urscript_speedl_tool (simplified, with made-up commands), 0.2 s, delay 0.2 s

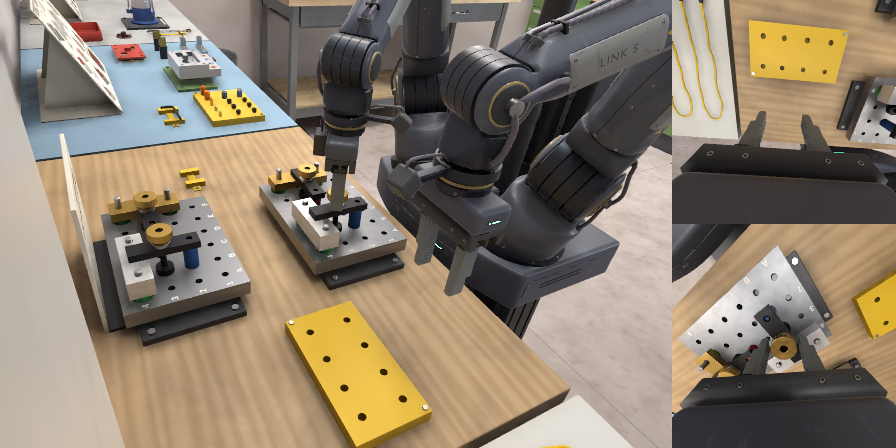R 37 422 687, 0 100 0, -6 0 -100, 42. L 156 367 444, 0 100 0, -46 0 89, 50. Base. Camera 540, 5 57 82, 100 -8 0

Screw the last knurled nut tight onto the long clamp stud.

right: speedl(in_tool([0.000, 0.000, 0.000, 0.00, 0.00, 0.00]), a=5)
right: rq_move(255)
left: speedl(in_tool([0.000, 0.000, 0.000, 0.00, 0.00, 0.00]), a=5)
left: rq_move(139)
set_base([0.000, 0.000, 0.00])
